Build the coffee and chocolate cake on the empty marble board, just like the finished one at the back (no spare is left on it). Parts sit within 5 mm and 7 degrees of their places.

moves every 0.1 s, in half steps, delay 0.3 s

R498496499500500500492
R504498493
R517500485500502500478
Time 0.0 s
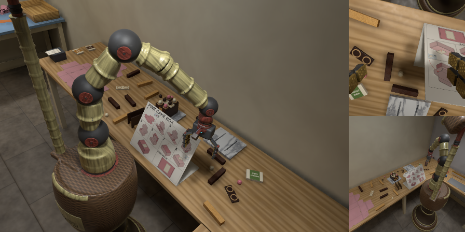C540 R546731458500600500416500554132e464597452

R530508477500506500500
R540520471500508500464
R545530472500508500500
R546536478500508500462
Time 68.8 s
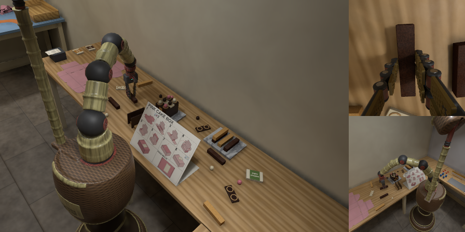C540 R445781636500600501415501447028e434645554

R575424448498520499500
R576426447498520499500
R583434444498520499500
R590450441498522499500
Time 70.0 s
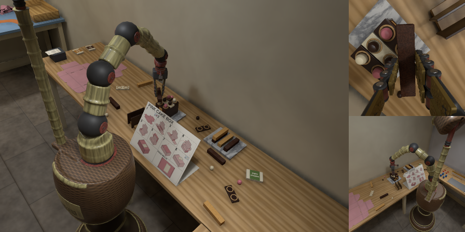C540 R497752603500600501400500490028e457621527

R598502435499526497500
R596506435499524497500
R596510435500524500500
R597514436500524500500
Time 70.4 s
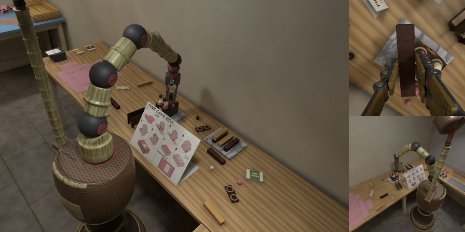C540 R517752591499600500400499508028e466621522

R597520436498526499500
R595522437499526497500
R593522436499524497500
R593520436499524497500
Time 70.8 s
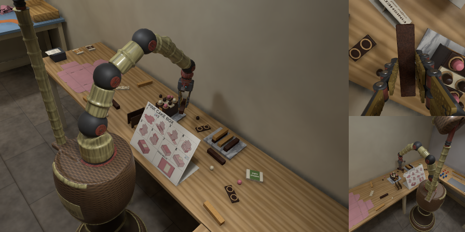C540 R536754578499600500403499525028e477624517

R593520436498524499500
R593520439501526498500
R593520439501526498500
R593520438499524497500
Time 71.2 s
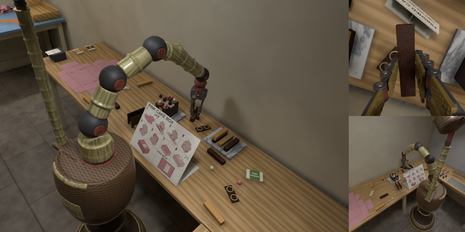C540 R556760565499600500409499542028e488629512

R593520439499524497500
R592520440499524497500
R588522440499524497500
R582524445499522497500
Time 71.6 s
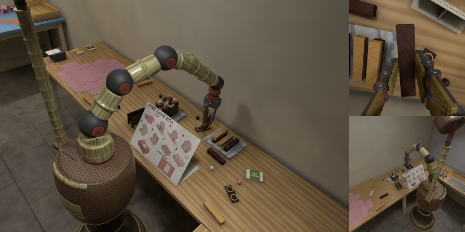C540 R576764552499600500418499557028e500637507

R563526457500518500500
R543522470501512498500
R519512486499506497500
hold
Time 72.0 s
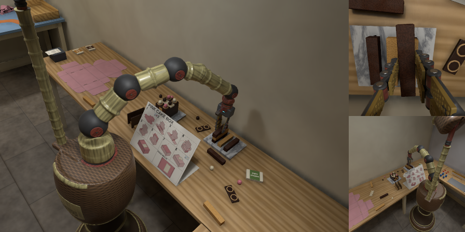C540 R592769542500600500427500569028e511648502

hold
hold
hold
hold
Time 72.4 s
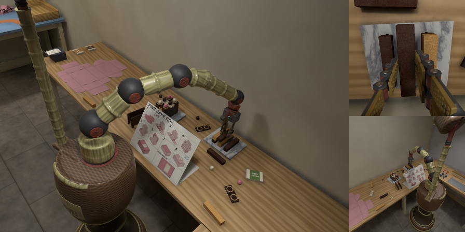C540 R601773536500600500433500574028e514653501

hold
R496496500
hold
hold
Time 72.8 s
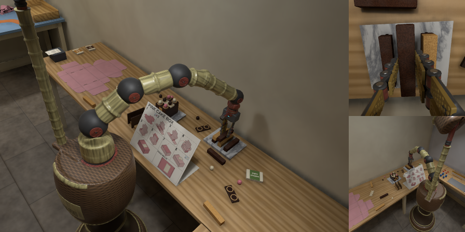C540 R600773536500600500433500574028e514653501

hold
R507506511
R518520521
R521532523
R516536515
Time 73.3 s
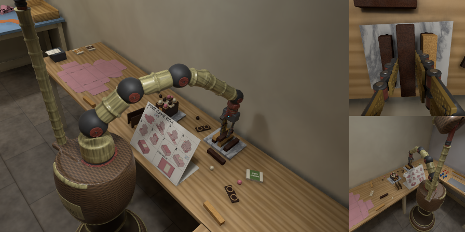C540 R600773536500600500433500574028e514653501

R505530508
R499520502501500498503
R496506500
hold
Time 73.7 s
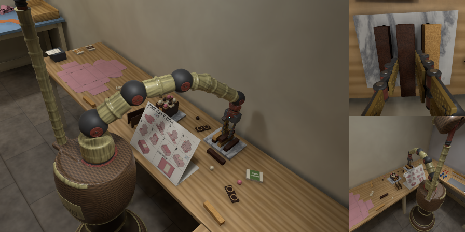C540 R604780540500600500433500574028e518662503

hold
hold
hold
hold
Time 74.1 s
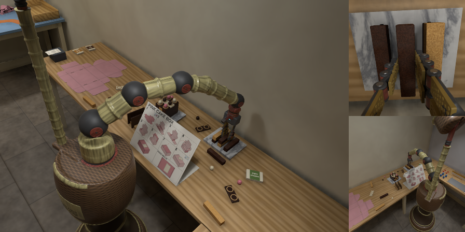C540 R605783541500600500433500574028e518664504

hold
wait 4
R495468497
R493444489500496500500
R489434458500486500500
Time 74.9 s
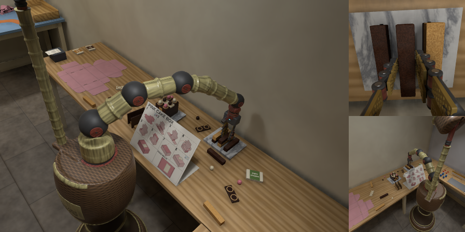C540 R605783541500600500433500574031e518664504

R478452422500476500503
R474472396500470500500
R472486387500466500505
R471500385499464502500
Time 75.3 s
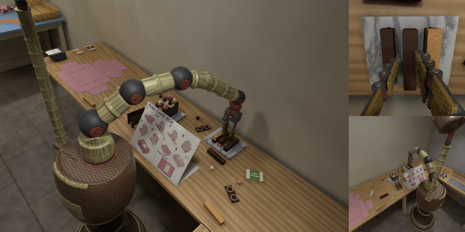C540 R603774536500600500428500570031e516657501

R470504386499464502505
R470504386499464502500
R470504386500464500500
R470504386500464500500
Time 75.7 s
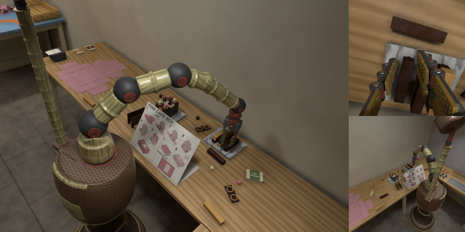C540 R598773513500600501414500551037e513646490

R470504386499464502503
R470504386497464501500
R472504387498464499500
R470506386500464500500
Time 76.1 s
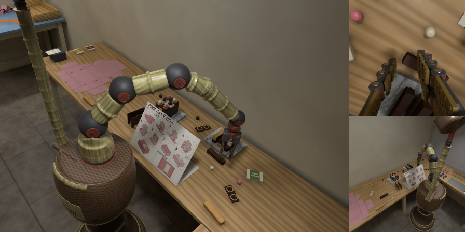C540 R593774490500600501404500527038e511640478

R471504385500464500500
R471506385497464501503
R473504386498464499504
R469506388500464500500
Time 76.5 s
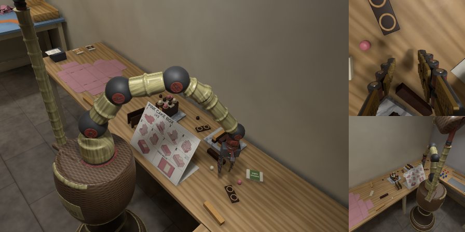C540 R587776467500600501400500502040e509636466

R472504387500464500500
R472504387497464501500
R472504387497464501500
R471506389498464499500
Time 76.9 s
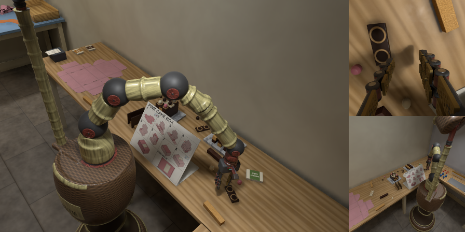C540 R582778444500600501403500477044e507635454

R474504396500466500500
R478504415500472500500
R484502440498480499500
R489500469
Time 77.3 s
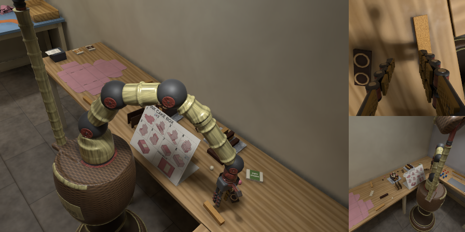C540 R577779424500600501410500456044e505636442

hold
hold
hold
hold
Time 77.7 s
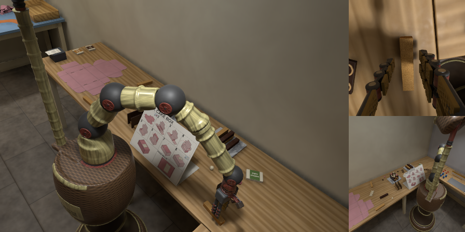C540 R574781410500600501418501443044e504637434

hold
R487510513
R478526527
R474546531
R479550525500498500500
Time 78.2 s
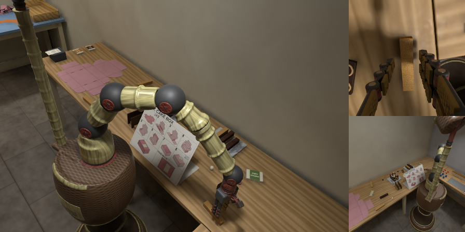C540 R574781410500600500417500444044e504637434

R486548515
R494536506
R498516499
hold
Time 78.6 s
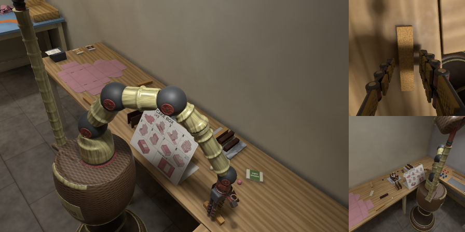C540 R570790416500600500418500443044e505640436

hold
R496496500500500500483
hold
hold
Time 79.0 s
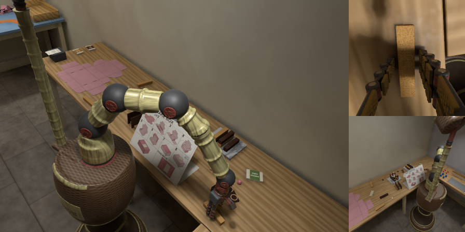C540 R570794416500600500418500443044e507643436

hold
hold
hold
hold
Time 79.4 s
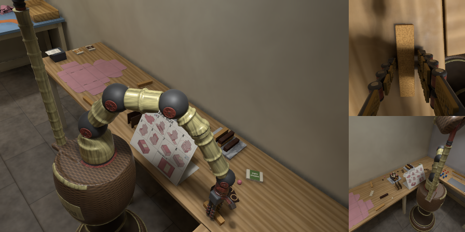C540 R570794416500600500418500443039e507643436

hold
R499472502500502500500
R501448510500504500500
R513438539498514499500
R521450572500526500500
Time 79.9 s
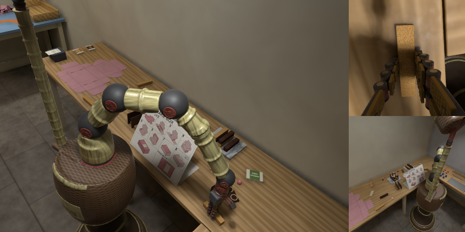C540 R570794416500600500418500443027e507643436

R531468598500536500500
R536478603500538500500
R532486606500540500500
R533484604501540498500
